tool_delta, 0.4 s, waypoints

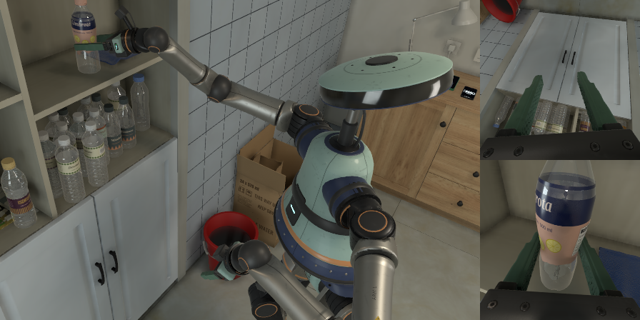R -397 527 1179, -93 24 27, 28 0 96, 53. L 7 878 698, -37 78 50, -48 30 -82, 52. Camera 988, 5 61 79, 100 -9 0

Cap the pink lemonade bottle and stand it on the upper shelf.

R484500504500500499491 L500500500
